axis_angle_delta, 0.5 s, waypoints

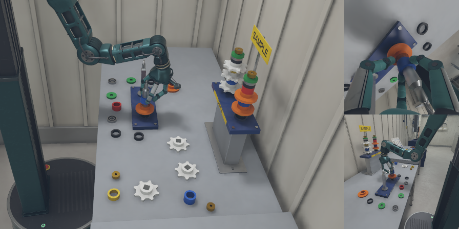R 429 -111 118, -37 -5 -93, -92 -13 37, 41, tips 0 -26 152, 25 15 153, -27 15 154. Base. Camera 158 -1297 995, 24 75 -62, 97 -24 9

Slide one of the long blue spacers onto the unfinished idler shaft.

position: 0.0 0.0 -1.5; rotation: -0.17 0.98 -0.02 1.6; gripper: 2.6; thumb: 0.0 -0.1 0.0; index: -1.2 -0.6 -0.4; middle: 1.3 -0.7 -0.5
base: 0.0 0.0 0.0
